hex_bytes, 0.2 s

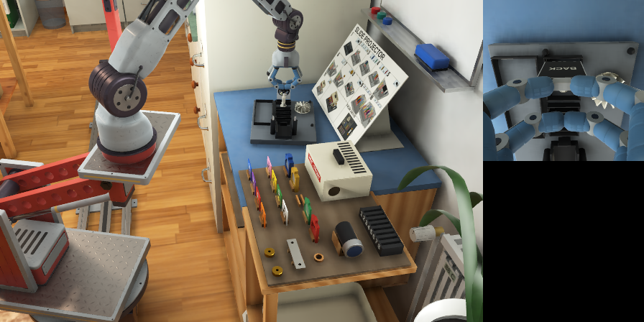R 144 825 1505, 0 100 1, 100 0 -6, 13, tips 18 -15 130, 18 14 131, -18 7 127, -18 -7 127. Base. Camera 924, -1 61 79, 100 1 0

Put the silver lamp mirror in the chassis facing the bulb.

802806812800800800FFF800800800800800800800800800800800800800800800
